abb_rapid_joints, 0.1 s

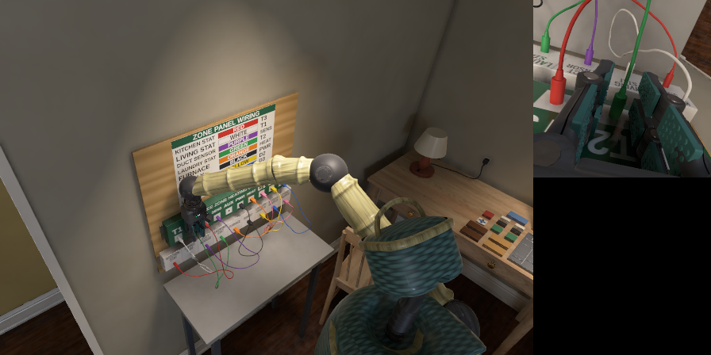R joints 124 -18 48 67 -34 -64 37, 746 336 268, 2 0 -100, -36 93 0, 28. Torso joints 678. Camera -235 454 1332, 72 -29 -63, -34 -94 5
MoveAbsJ [124.1,-18.1,47.6,67.1,-34.2,-63.9,37.4], vmax, fine, tool0;
g_MoveTo 27.8;
Set_torso [677.6];

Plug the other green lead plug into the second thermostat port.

MoveAbsJ [124.8,-17.9,47.8,67.9,-34.0,-63.7,37.6], vmax, fine, tool0;
